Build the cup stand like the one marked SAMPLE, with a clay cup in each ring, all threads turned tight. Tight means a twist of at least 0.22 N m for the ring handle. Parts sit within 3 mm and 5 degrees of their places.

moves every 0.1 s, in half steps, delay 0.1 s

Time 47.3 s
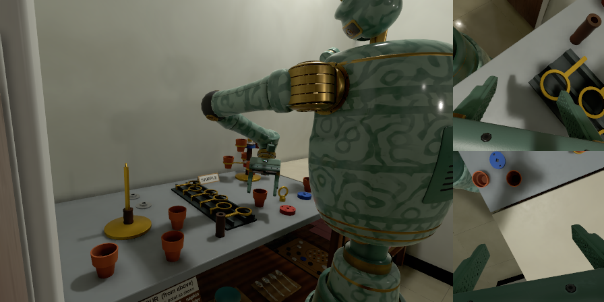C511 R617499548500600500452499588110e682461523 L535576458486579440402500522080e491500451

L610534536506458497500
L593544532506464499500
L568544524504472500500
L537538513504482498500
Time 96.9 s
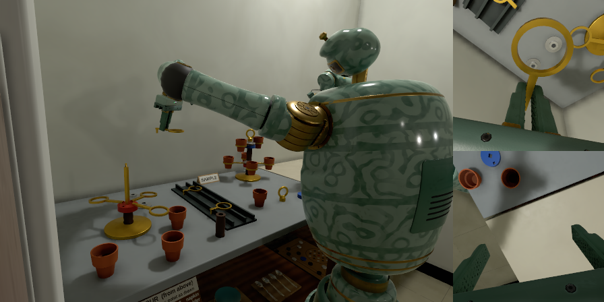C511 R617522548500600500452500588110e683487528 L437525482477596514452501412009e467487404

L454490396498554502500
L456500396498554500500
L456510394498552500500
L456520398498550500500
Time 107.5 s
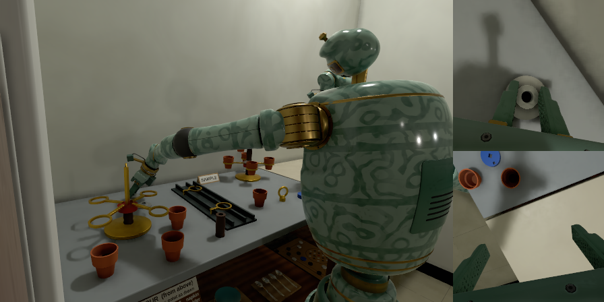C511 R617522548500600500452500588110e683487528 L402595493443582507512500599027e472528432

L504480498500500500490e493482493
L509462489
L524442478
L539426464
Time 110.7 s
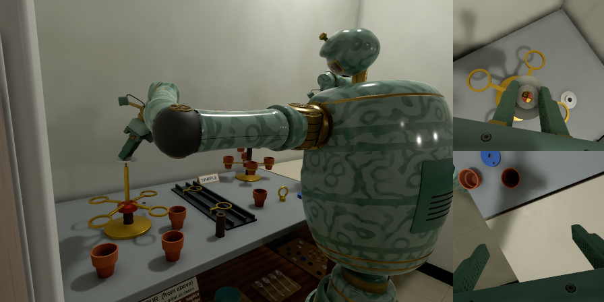C511 R617522548500600500452499588110e683487528 L423541431444583507512500599027e477510360

L498516500
L500520500
L500520500
L500520500
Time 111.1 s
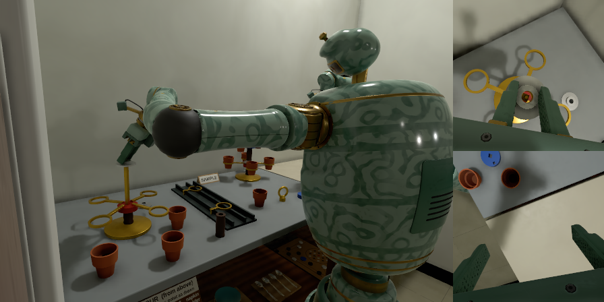C511 R617522548500600500452499588110e683487528 L422545431444583507512500599027e477510360

L502516498
L502510498
hold
hold
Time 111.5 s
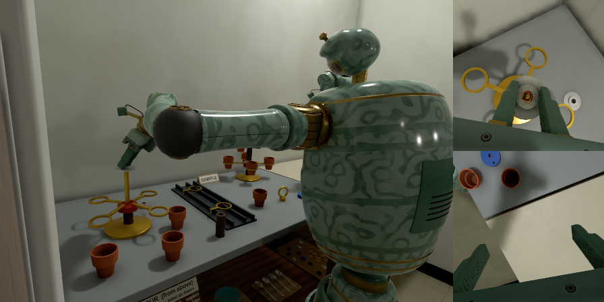C511 R617522548500600500452500588110e683487528 L422548431444583507512500599027e477510359

hold
L500506500
L500518500
L500540500
L500558500
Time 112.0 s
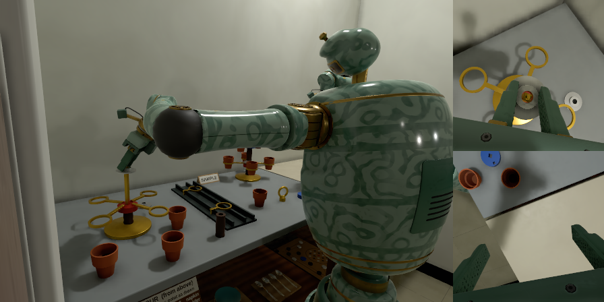C511 R617522548500600500452499588110e683487528 L422551431444583507512500599027e477510359

L500572500
L500576500
L500570500
L500554502e494508505
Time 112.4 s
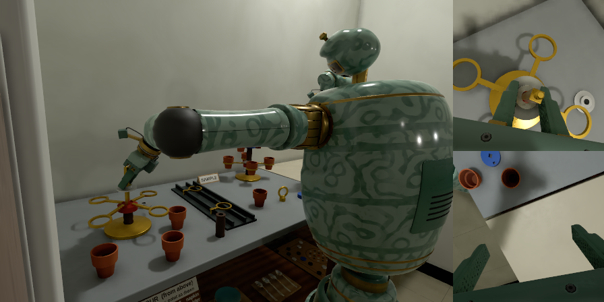C511 R617522548500600500452499588110e683487528 L422567430444583507512500599027e477510360

L500538502
L500524502
L500518502
L500514500
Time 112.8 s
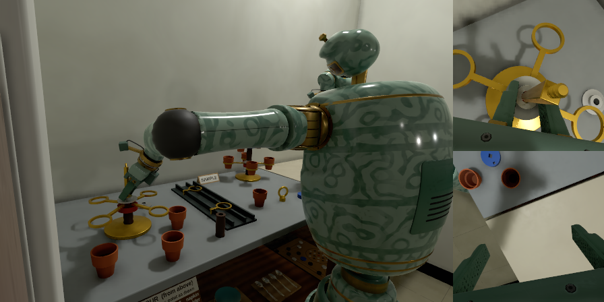C511 R617522548500600500452499588110e683488528 L422573430444583507512500599027e476511360

L498508500
hold
hold
hold
L498502502500500498517
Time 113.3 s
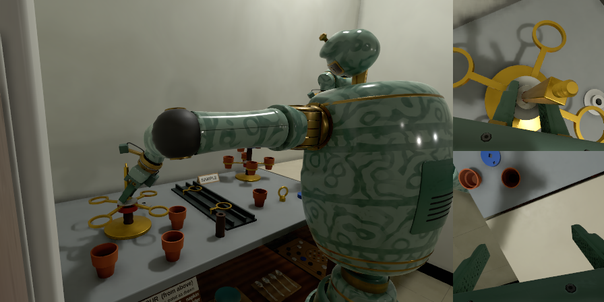C511 R617522548500600500452499588110e683488528 L422574430444583507512500599027e476511361

hold
hold
hold
L504494498
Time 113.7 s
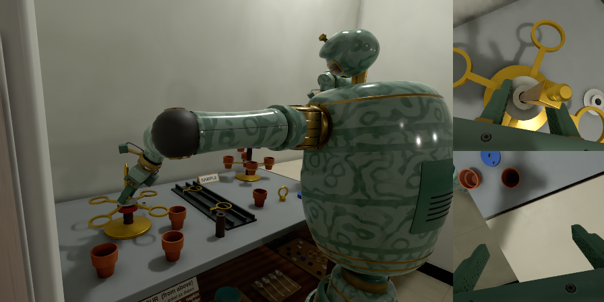C511 R617522548500600500452500588110e683488528 L422575431445583507512500599044e476511361

L508484497
L522470494500492500500
L543460490500478498500
L567464488501460494500
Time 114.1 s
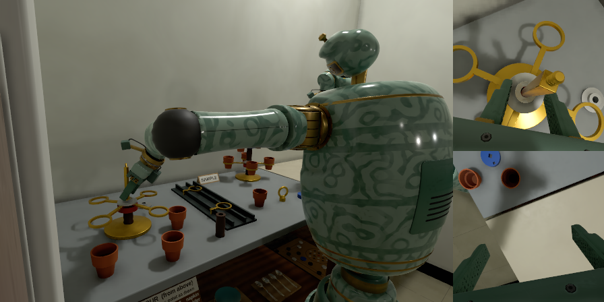C511 R617522548500600500452500588110e683488528 L427569430445583503505500600044e477511360

L585480484501444492500
L595494483501434490506
L595502485501430490500
L591504486503430490500
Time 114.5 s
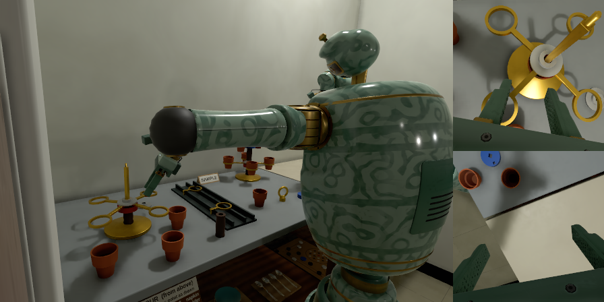C511 R617522548500600500452500588110e683488528 L443567427451586485468499595050e475510363

L589506486505430491500
L589506488505430491500
L589506490505430491500
L591506490507430491500
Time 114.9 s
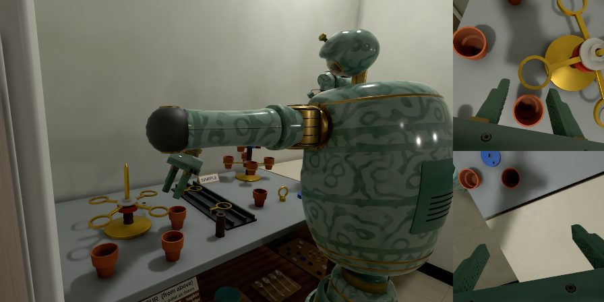C511 R617522548500600500452500588110e683488528 L463568425471590466423499564050e470511372

L591506490507432493500
L593506489507432493500
L598508491509430493500e499496506
L596512493510434495500e498496502
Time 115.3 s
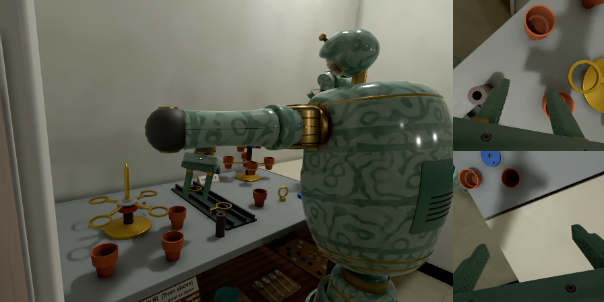C511 R617522548500600500452500588110e683487528 L482569423491592463402499521050e469511374

L588522496508440497500e498500502
L568530496506452497500e498504502
L538530498504470498500
L516522499504486498500
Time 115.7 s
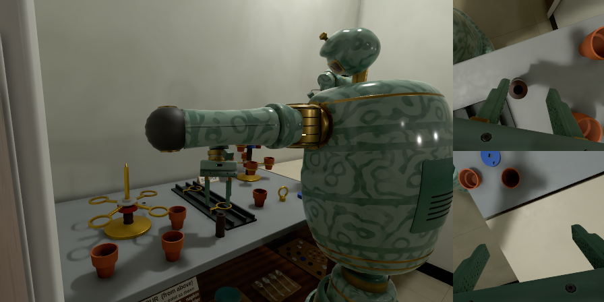C511 R617522548500600500452500588110e683487528 L496574422504594465401499487050e469511374

hold
L502502500
hold
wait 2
L504506500500500500494
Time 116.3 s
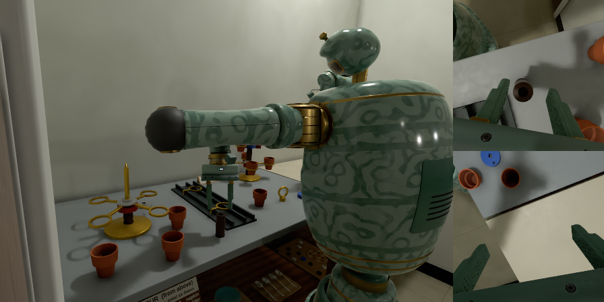C511 R617522548500600500452499588110e683487528 L496576422505594467401500485050e469511374

L508514501
L508526501
L504532502498502500500
L500532500
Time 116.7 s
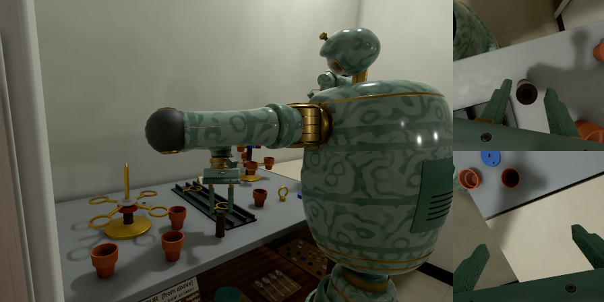C511 R617522548500600500452499588110e683487528 L498581422505594466401500486044e469513376

L500526500500500500500
L500518500
L500512500502500500460
L500506500500500500460
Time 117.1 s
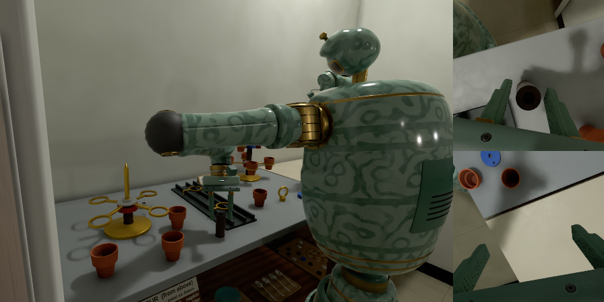C511 R617522548500600500452499588110e683487528 L497585422505594466401500486036e468514377

L500502500500500500464
hold
L500498500
L500490500500502500500
L494476499500506500500
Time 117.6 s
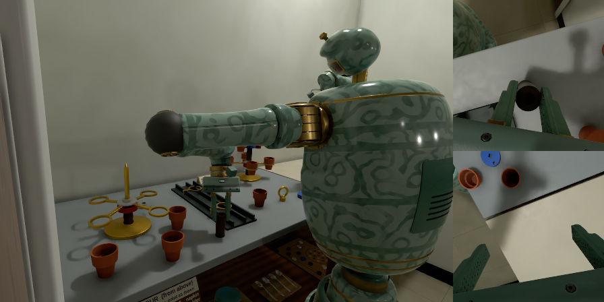C511 R617522548500600500452499588110e683487528 L497585423505594465401500486029e468514377

L476458498500522502500
L456444500500540502500
L438438502500554500500
L426436503498562500500
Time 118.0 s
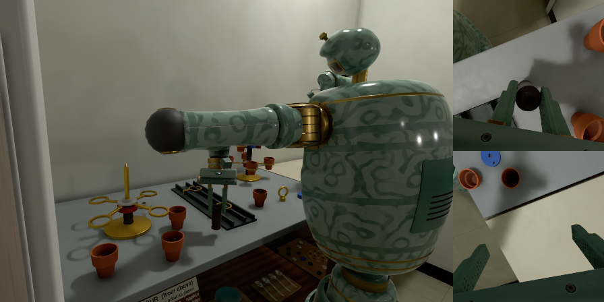C511 R617522548500600500452499588110e683487528 L493578423499594466400500501029e469512375

L420438503498566502500
L420442505498566504500
L424446505498568502500
L426448505498566502500
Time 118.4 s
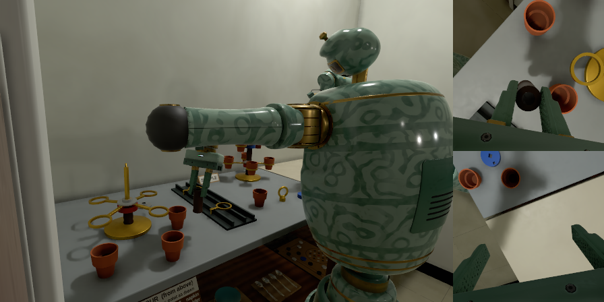C511 R617522548500600500452500588110e683487528 L477565424485594469411500545029e471510370

Re500500502 L428448507498566502500e514504475
L430448506500566502500
L430448506500566502500
L432448506498566502500
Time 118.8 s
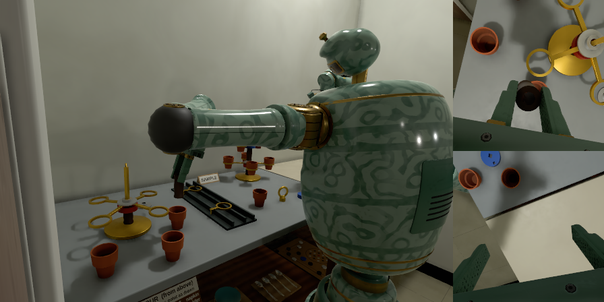C511 R617522548500600500452500588110e683487528 L460553425472594482446500584029e475510363

L430446506498568502500
L428444509498568502500
Re500500502 L427442509500566502500e504512496
L427442509500566502500
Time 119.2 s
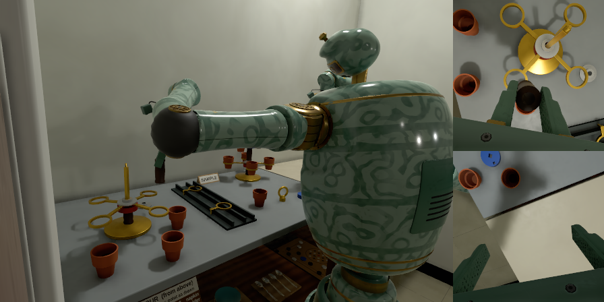C511 R617522548500600500452499588110e683487528 L448544427467594494485501599029e476510361

L432444508500560502500
L440452506498552502500
L456464506498536502500
L472476503500522500500
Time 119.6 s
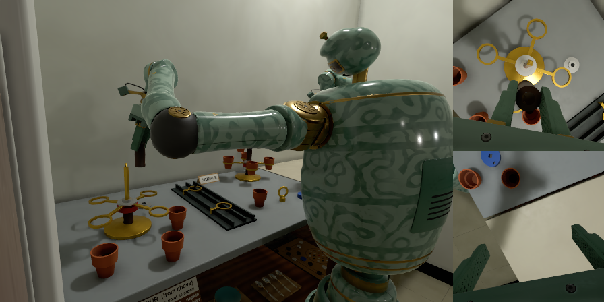C511 R617522548500600500452499588110e683487528 L433533429467594509527500596029e475511362

L486488501500510500500
hold
hold
L502498500
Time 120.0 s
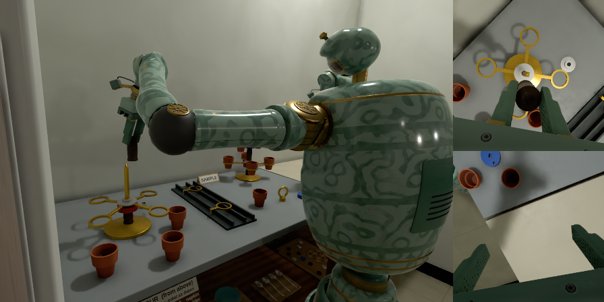C511 R617522548500600500452500588110e683487528 L429530429468594512537500593029e474510364

hold
L500498500
L492500503
L484502505
L479502508500500498500
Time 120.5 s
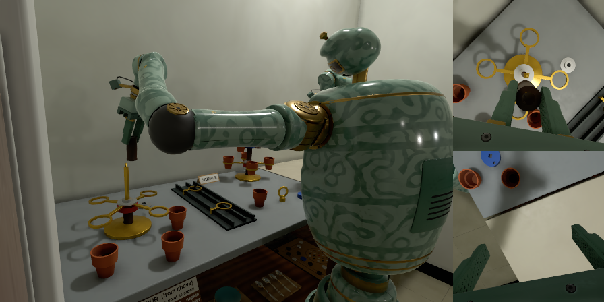C511 R617522548500600500452499588110e683487528 L428530430468594512537500593029e474509365

L479502508
L482506506
L486510505498500500500
L492514503
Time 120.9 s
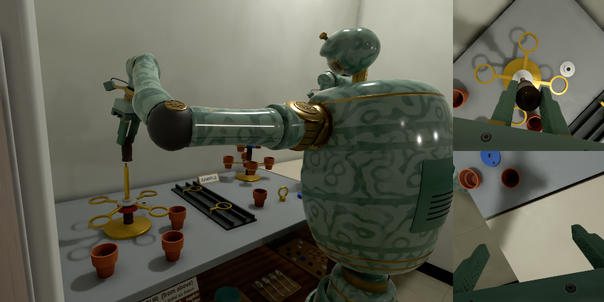C511 R617522548500600500452499588110e683487528 L424531431469595512537501593029e472508367

L498516500
L500518500
L500518500
L500518498
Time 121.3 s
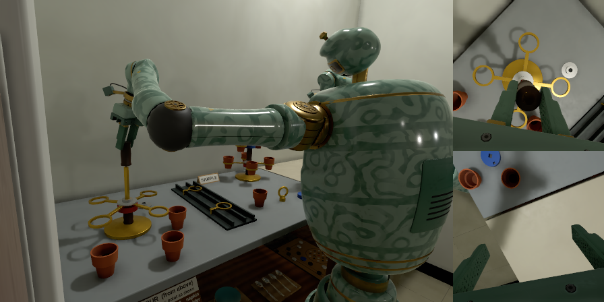C511 R617522548500600500452499588110e683487528 L423535431469595511537501593029e473509367

L502518498
hold
hold
hold
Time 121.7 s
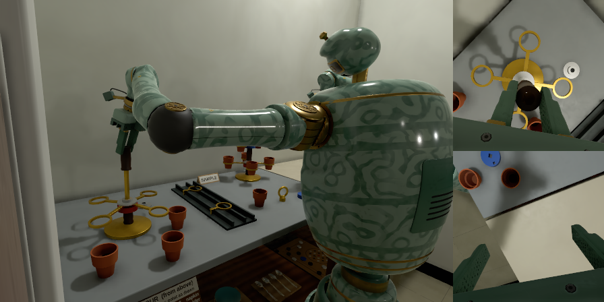C511 R617522548500600500452500588110e683487528 L423538431469595511537501593029e473509366

L500510500
L500526500
L500550500
L502570500
L500576500
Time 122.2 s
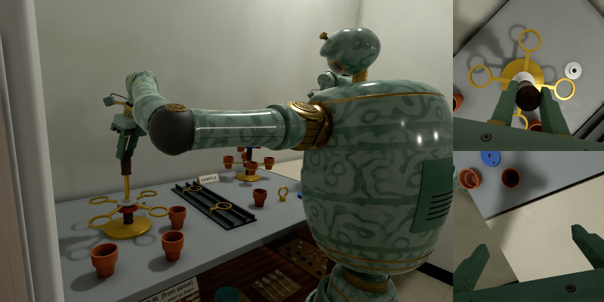C511 R617522548500600500452499588110e683487528 L423543431469595511537501593029e474510365

L500570500502502500500e509514489
L502552500e506512495
L502534500e502508498
L500522500500500500500e500500500
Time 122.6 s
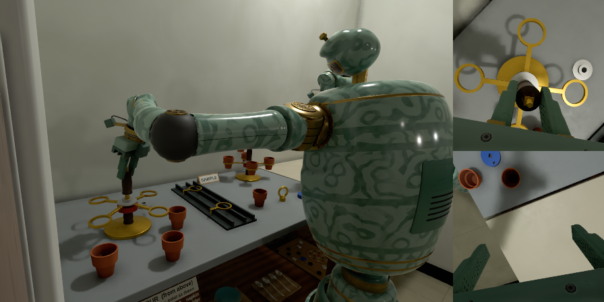C511 R617522548500600500452500588110e683487528 L423558431470595512537501593029e475513362

L500518500e502502500
L500510500
hold
hold
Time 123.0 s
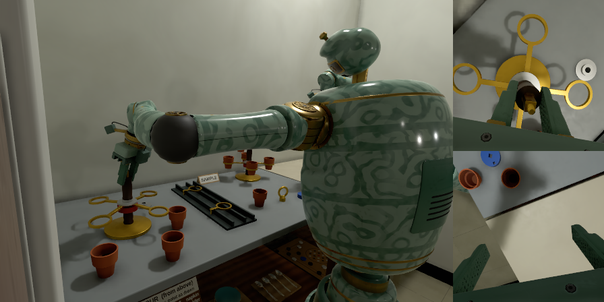C511 R617522548500600500452499588110e683487528 L423561431469594512537501593029e475513362

L500502500500500500515
hold
hold
hold
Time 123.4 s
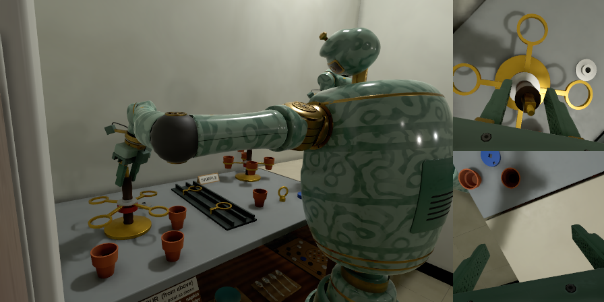C511 R617522548500600500452500588110e683487528 L423562431469595512537501593044e475513362

hold
L504488498
L508474497
L514450495
L524434498
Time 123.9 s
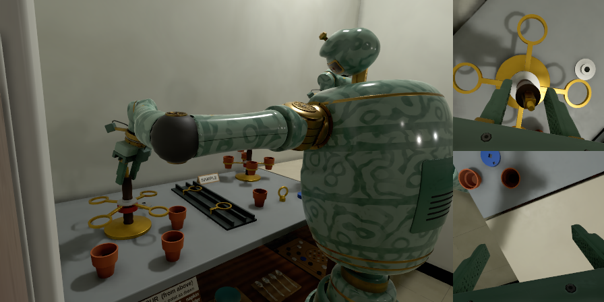C511 R617522548500600500452500588110e683487528 L424559431470594512537500593044e476513362

L547430512
L573434529
L588442540
L594452543
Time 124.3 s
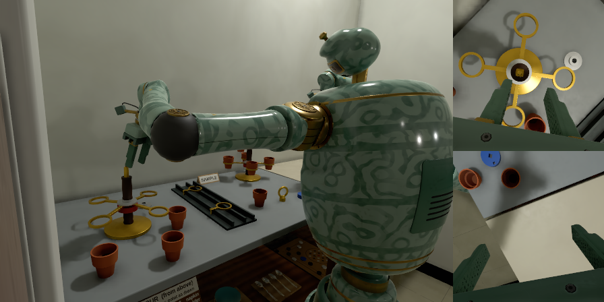C511 R617522548500600500452500588110e683487528 L433546433469594512537500593044e475512362

L597460545
L597468547
L599476549
L601482549
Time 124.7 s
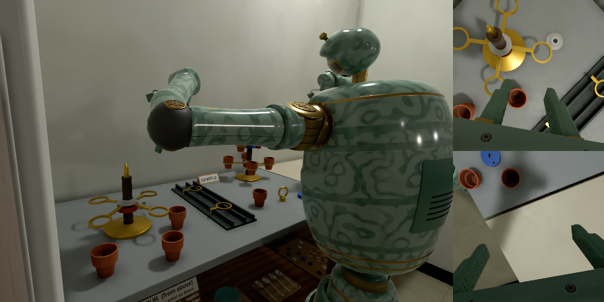C511 R617522548500600500452500588110e683487528 L452537443469594512537501593044e472508368

L603486549
Re500502500 L603488551e479458574
L605492551500504496500e485448580
L605494550500512496500e490450585
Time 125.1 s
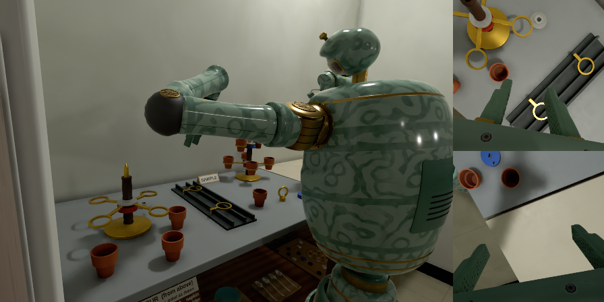C511 R617522548500600501452499588110e683488528 L475533454469594512537501593044e466499385

L607498550497524494500
L607500552497536492500
L607500552497542492500
L609502550497544492500
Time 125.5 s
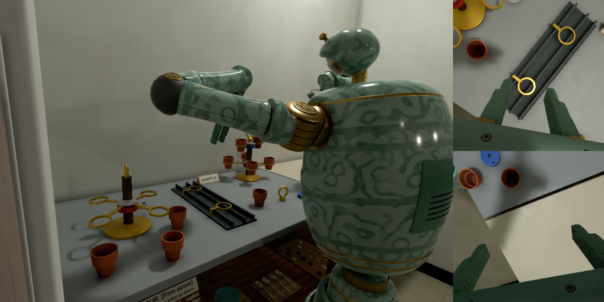C511 R617522548500600501452499588110e683488528 L494532464473595514551501586044e466493399

L609502550495546492500
L609502550493550493536
L609502550493552493500
L609504550493552493500
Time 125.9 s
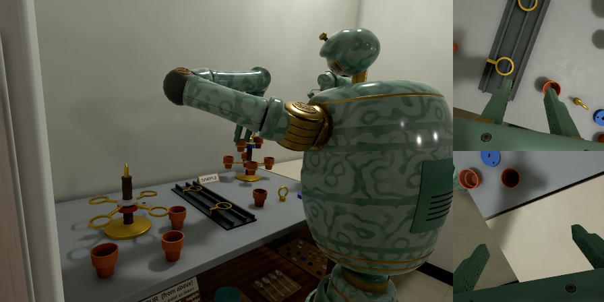C511 R617522548500600501452499588110e683488528 L518533475484597518579502562061e471487426

L607508548493552495500
L607514548493554495500
L607522546493554495500
L603530547494554497500
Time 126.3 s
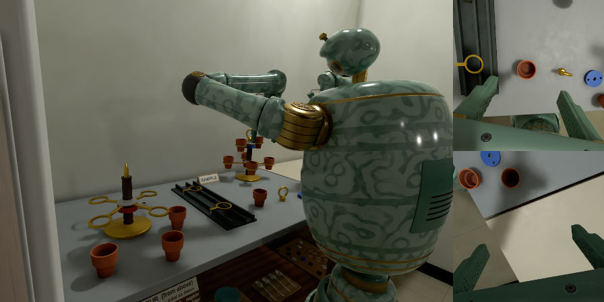C511 R617522548500600500452499588110e683488528 L537534484492598517594501533080e478488442

L599540545494554497500
L596550543492554497500
L590560540492554499500e569578574
L586570536494554501500e572586564
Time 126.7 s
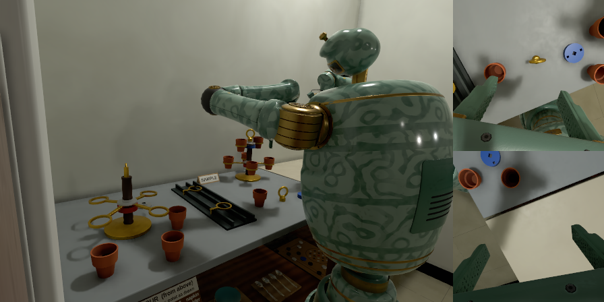C511 R617522548500600500452499588110e683488528 L557542494500599513600501496080e491497461

L577578531494552501500e569592550
L569584530494550501500
L565590528494548503500
L561594528496548502500
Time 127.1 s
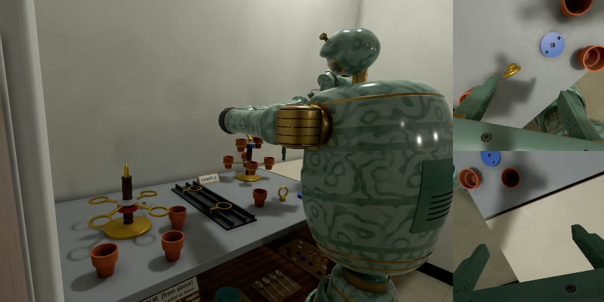C511 R617522548500600500452499588110e683488528 L575560502503600505590500456080e509520473

L559594527496546502500
L557594525496544502500
L546588520498536504500
L535580513498530504500e553568487
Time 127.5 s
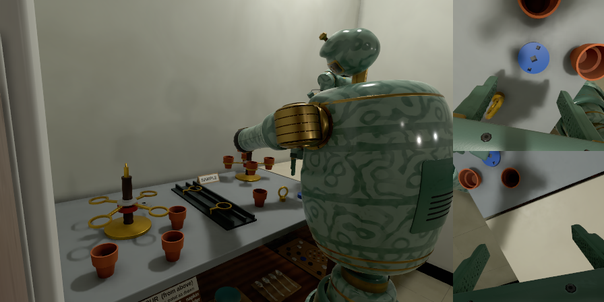C511 R617522548500600500452499588110e683488528 L585577506501600501574499432080e520532475

L521560506500520502500
L508538503500512500500
L502518502
hold
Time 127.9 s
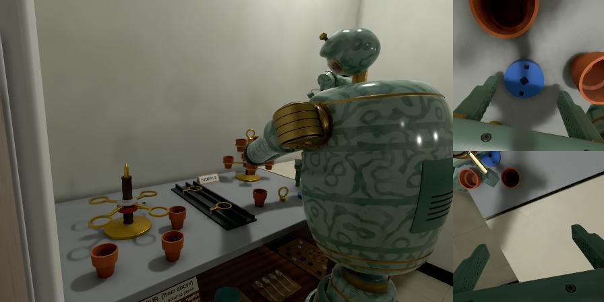C511 R617522548500600500452499588110e683488528 L589590508500600499562500422080e528543473

hold
hold
L496510502502500500494
L495522507
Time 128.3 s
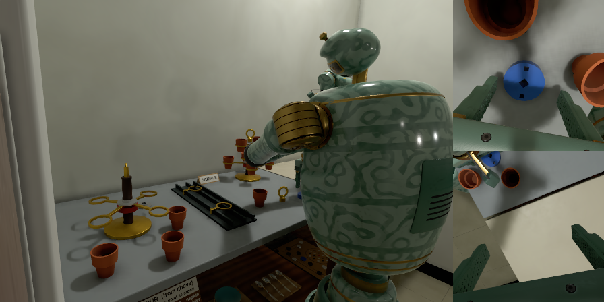C511 R617522548500600500452499588110e683488528 L590590509500600500562500421079e528543472

L495530507
L498530504500498500500
L498526502
L500520500502500500460
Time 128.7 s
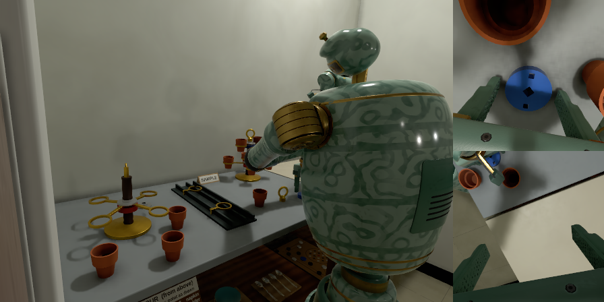C511 R617522548500600500452500588110e683488528 L589597510500600500562500422074e529547470

L500510498502500500460
L500506498500500500490
L500506498500500500490
L500504498500500500490
L500494498500498500500
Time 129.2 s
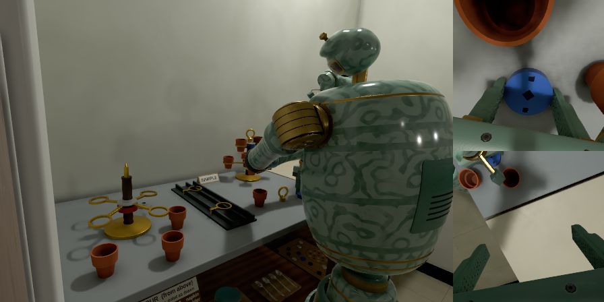C511 R617522548500600500452499588110e683488528 L589598510500600501562501422059e529548470

L495480494500496500500
L481454490500486500500
L464434481498474500500
L445420473498466500500
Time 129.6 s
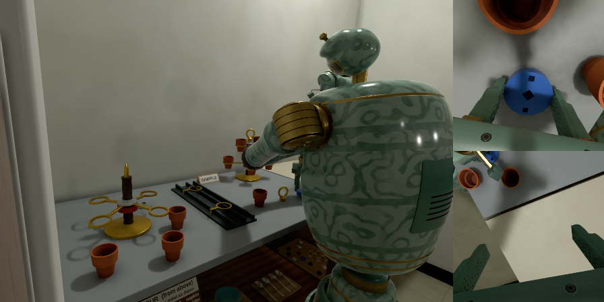C511 R617522548500600500452499588110e683488528 L585590508500600501570501428059e523543471

L433418466498460500500
L424418461498456500500
L422422459498452500500
L418426457498450500500
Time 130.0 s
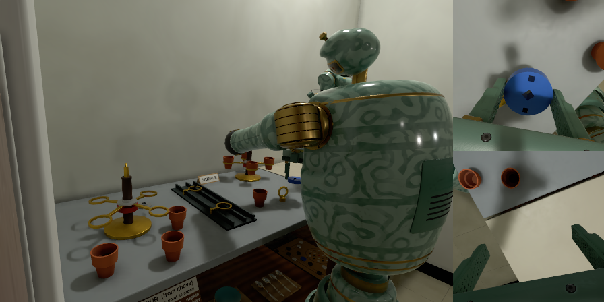C511 R617522548500600500452500588110e683488528 L572576502500600501586500449059e510532471

L414434456498450500500e416432460
L407442454498448500500e415440446
L403450453498448500500
L401456451498446500500
